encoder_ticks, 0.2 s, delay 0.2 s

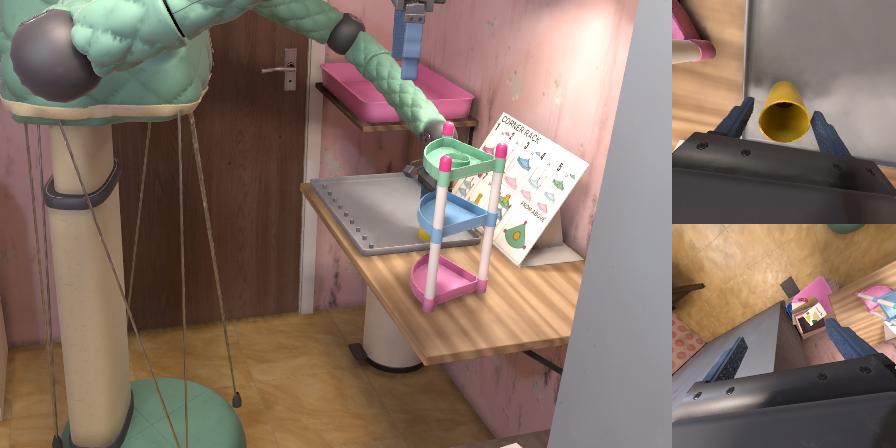R joints -59 85 86 102 93 -116 8, 524 -763 1463, 0 0 -100, 0 100 0, 110. L joints 63 30 -94 91 -115 73 -99, 738 59 870, 0 0 -100, -26 96 0, 80. Torso joints 915. Base. Camera 382 -1832 1712, 5 91 -42, 100 -3 5
1373,3015,3021,3213,3106,731,2140,110,2764,2388,976,3082,742,2882,920,80,915,0,0,2048

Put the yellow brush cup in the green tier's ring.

1373,3016,3021,3212,3106,731,2140,110,2763,2387,975,3080,742,2881,920,77,915,0,0,2048
